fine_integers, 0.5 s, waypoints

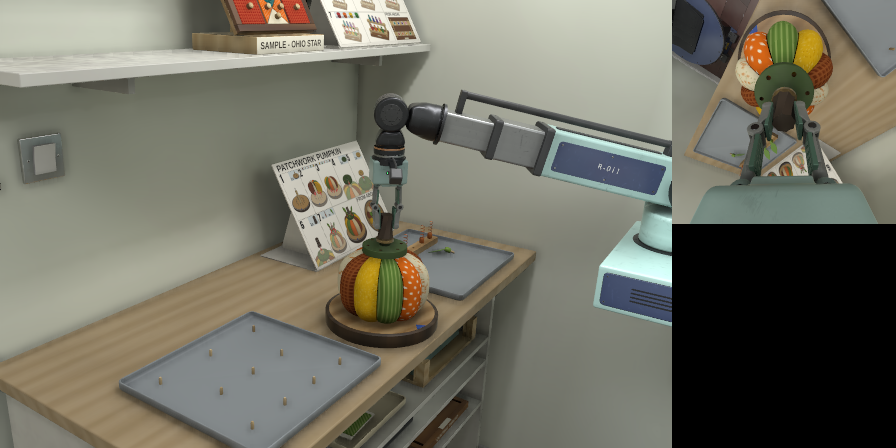R 563 317 234, -1 0 -100, 75 66 0, 26. Base. Camera -81 1462 661, 53 -79 -32, -82 -56 2
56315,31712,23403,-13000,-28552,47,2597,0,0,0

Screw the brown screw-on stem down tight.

56416,31851,23395,-26911,-16120,9,18,-16,3,1
